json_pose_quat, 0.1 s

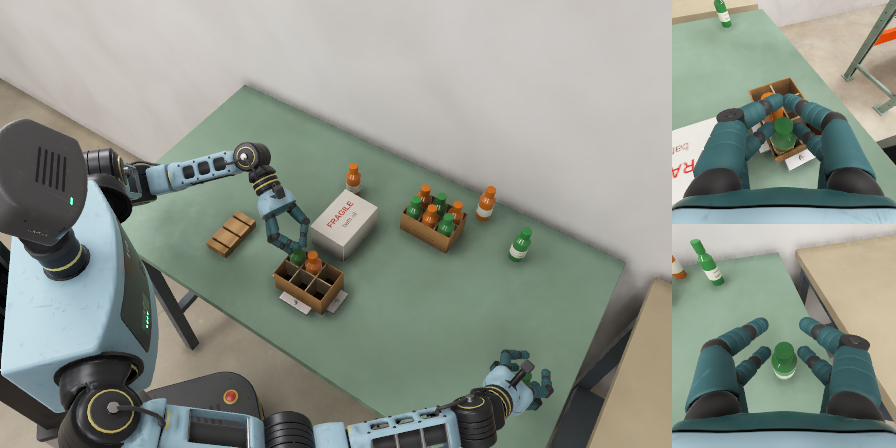R 783 -260 120, 78 37 -50, 43 -90 0, 31, tips 19 -24 131, 19 24 131, -19 24 131, -19 -24 131. L 421 146 125, 23 -84 -50, -96 -27 0, 0, tips 19 6 130, 19 -7 130, -19 -18 131, -19 17 131. Base. Camera 342 -533 1141, 14 57 -81, 96 -27 -2
{"right": {"position": [0.783, -0.260, 0.120], "rotation": [0.110, -0.845, -0.191, -0.487], "gripper": 0.031, "thumb": [0.019, -0.024, 0.131], "index": [0.019, 0.024, 0.131], "middle": [-0.019, 0.024, 0.131], "ring": [-0.019, -0.024, 0.131]}, "left": {"position": [0.421, 0.146, 0.125], "rotation": [0.304, 0.688, -0.524, 0.400], "gripper": 0.000, "thumb": [0.019, 0.006, 0.130], "index": [0.019, -0.007, 0.130], "middle": [-0.019, -0.018, 0.131], "ring": [-0.019, 0.017, 0.131]}, "base": [0.000, 0.000, 0.000]}

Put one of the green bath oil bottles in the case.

{"right": {"ring": [-0.019, -0.023, 0.131]}, "left": {"position": [0.421, 0.147, 0.122], "rotation": [0.303, 0.689, -0.524, 0.399], "thumb": [0.019, 0.004, 0.130], "index": [0.019, -0.004, 0.129], "middle": [-0.019, -0.011, 0.129], "ring": [-0.019, 0.011, 0.129]}}
